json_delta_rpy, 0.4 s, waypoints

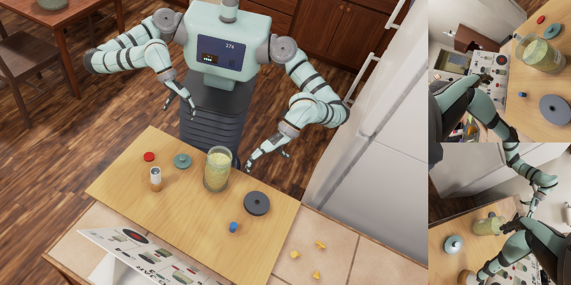R 404 -64 1160, 38 -2 -92, 11 99 3, 81, tips 13 -10 103, 18 89 104, 3 90 105. L 524 261 1157, 26 19 -95, -62 79 -1, 81, tips 11 31 89, 18 -110 90, 3 -111 91. Base. Camera 1126 164 1930, -63 -8 -77, -24 97 10

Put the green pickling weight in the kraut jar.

{"right": {"position": {"x": -11.2, "y": 2.1, "z": -3.6}, "rotation": {"roll": -1.1, "pitch": 3.1, "yaw": 0.8}, "thumb": {"thumb_x": -0.1, "thumb_y": 0.1, "thumb_z": 0.0}, "index": {"index_x": 0.1, "index_y": -0.1, "index_z": 0.0}}, "left": {"position": {"x": 0.0, "y": 0.0, "z": -0.1}, "thumb": {"thumb_x": 0.0, "thumb_y": 0.2, "thumb_z": -0.2}, "index": {"index_x": -0.1, "index_y": -0.7, "index_z": 0.1}}}
